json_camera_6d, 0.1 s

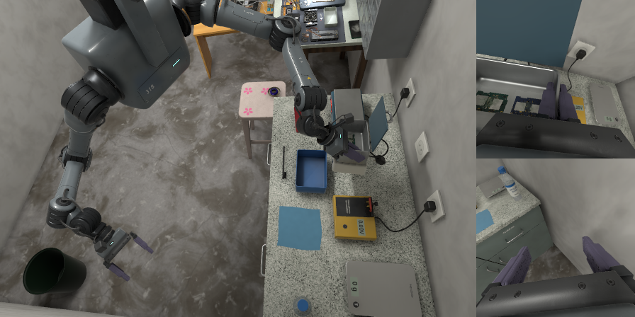R -323 338 955, 69 69 22, -62 72 -32, 94. L 401 -8 982, 85 47 26, -22 74 -63, 9. Base. Camera 1148, -16 -48 -86
{"right": {"position": [-0.323, 0.338, 0.955], "rotation": [0.374, -0.087, -0.923, -0.616, 0.721, -0.317], "gripper": 0.094}, "left": {"position": [0.401, -0.008, 0.982], "rotation": [0.485, -0.479, -0.732, -0.219, 0.744, -0.632], "gripper": 0.009}, "base": [0.000, 0.000, 0.000]}

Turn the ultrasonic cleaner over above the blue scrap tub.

{"right": {"position": [-0.322, 0.338, 0.955], "rotation": [0.373, -0.087, -0.924, -0.617, 0.720, -0.317], "gripper": 0.094}, "left": {"position": [0.383, -0.015, 0.951], "rotation": [0.505, -0.569, -0.649, -0.209, 0.649, -0.731], "gripper": 0.000}, "base": [0.000, 0.000, 0.000]}
